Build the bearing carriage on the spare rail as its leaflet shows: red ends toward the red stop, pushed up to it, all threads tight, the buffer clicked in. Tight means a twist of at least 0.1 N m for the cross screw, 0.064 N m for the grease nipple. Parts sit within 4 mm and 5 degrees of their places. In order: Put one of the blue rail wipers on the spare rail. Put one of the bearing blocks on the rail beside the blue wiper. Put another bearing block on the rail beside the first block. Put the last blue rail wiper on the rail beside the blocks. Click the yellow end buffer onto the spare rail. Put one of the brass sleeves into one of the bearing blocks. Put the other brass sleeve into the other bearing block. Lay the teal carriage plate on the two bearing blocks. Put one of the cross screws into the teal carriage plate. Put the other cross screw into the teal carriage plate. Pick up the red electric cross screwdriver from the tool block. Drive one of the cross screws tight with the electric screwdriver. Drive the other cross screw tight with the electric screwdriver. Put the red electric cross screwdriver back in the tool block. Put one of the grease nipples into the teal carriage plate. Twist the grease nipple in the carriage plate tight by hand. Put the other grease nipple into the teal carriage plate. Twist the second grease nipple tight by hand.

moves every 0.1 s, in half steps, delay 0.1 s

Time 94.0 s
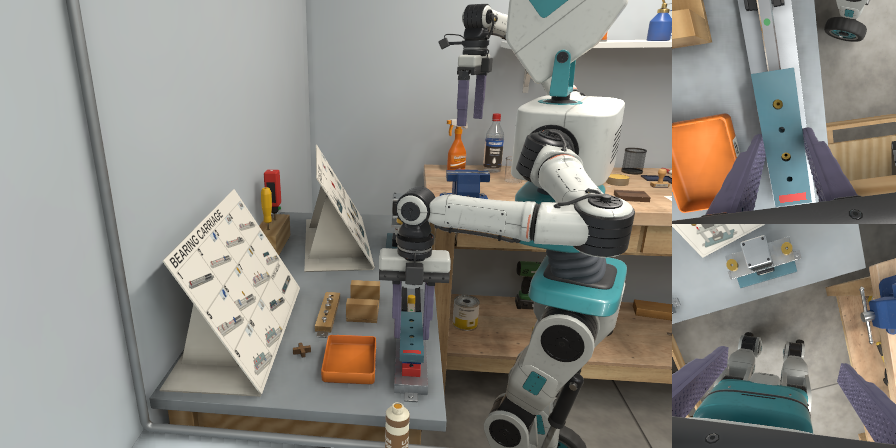C520 R592563619500600500552500585128e643510673 L537644478500600500599500488044e606577449

hold
hold
hold
hold
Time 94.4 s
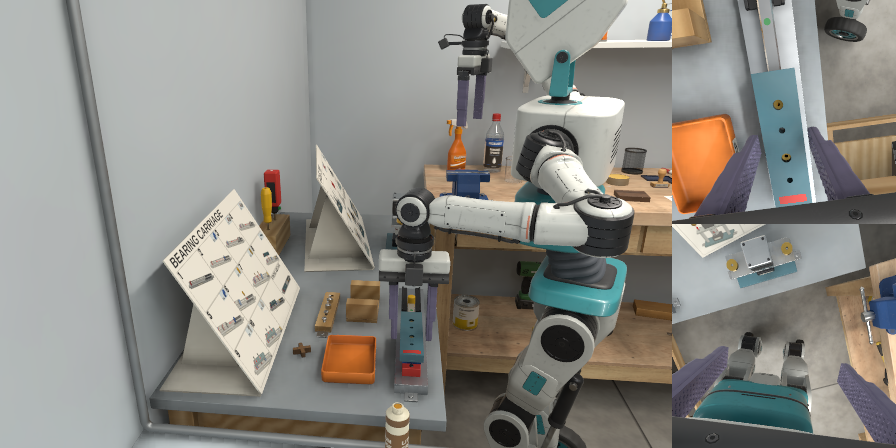C520 R592563619500600500552500585128e643510673 L537645478500600500599500488056e607577449

hold
L500482500
L496462504500500500466
L474458519e466500502
L449466533
